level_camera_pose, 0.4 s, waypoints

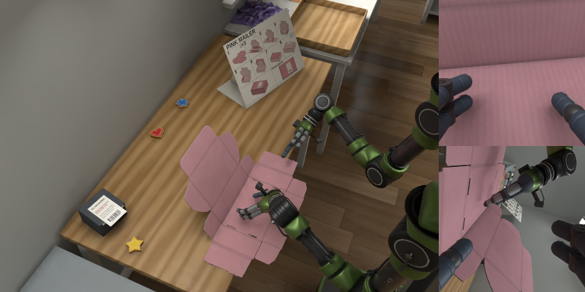R 272 1277 1125, -55 7 -83, 29 -92 -26, 79, tips 0 -49 146, 12 47 147, -12 47 147. L 110 1343 919, -61 70 38, 58 6 81, 80, tips 0 49 146, 12 -48 147, -12 -47 147. Base. Camera 2156, 0 75 67, 100 0 0
R568819531445507417529408474079t500500500i500500500m500500500 L528836480439570538558506581080t500500500i500500500m500500500 B500500500

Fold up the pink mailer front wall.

R591824518441498419524404484080 L524835481464591523560503580080 B499499500
